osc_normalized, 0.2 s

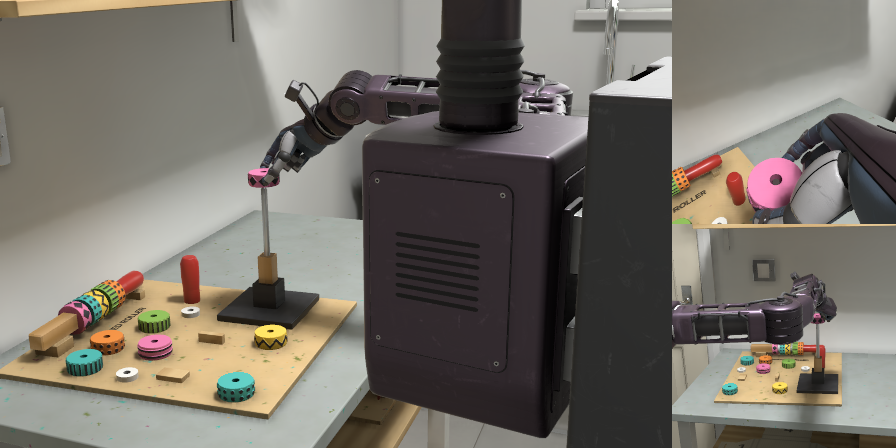R 568 -426 240, 46 44 -77, 69 -72 0, 29, tips 12 11 105, 12 68 105, 5 38 53, -8 35 47, -18 35 43. Base. Camera -188 607 541, 50 -82 -29, -86 -51 -2

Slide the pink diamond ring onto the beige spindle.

[0.000, -0.003, -0.174, 0.000, 0.000, 0.000, 0.65, 0.000, 0.000, 0.000, 0.000, 0.000, 0.000, 0.000, 0.000, 0.000, 0.000, 0.000, 0.000, 0.000, 0.000, 0.000, 0.000, 0.000, 0.000]
